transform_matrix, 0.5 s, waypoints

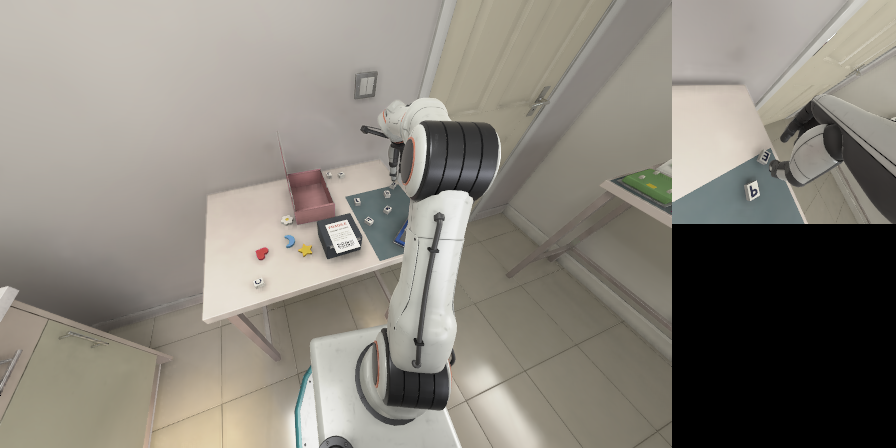R 712 -241 75, -8 -5 -100, 69 -72 -2, 24, tips 22 35 177, 22 98 178, 9 62 105, -14 57 93, -30 56 84. Base. Camera 18 142 633, 64 -12 -76, -18 -98 0
matrix: 0.720 0.689 -0.079 0.712 0.687 -0.724 -0.055 -0.241 -0.095 -0.015 -0.995 0.075; gripper: 0.024; thumb: 0.022 0.035 0.177; index: 0.022 0.098 0.178; middle: 0.009 0.062 0.105; ring: -0.014 0.057 0.093; little: -0.030 0.056 0.084
base: 0.000 0.000 0.000

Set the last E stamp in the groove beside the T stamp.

matrix: 0.715 0.696 -0.073 0.714 0.694 -0.718 -0.056 -0.238 -0.092 -0.011 -0.996 0.025; middle: 0.009 0.062 0.104
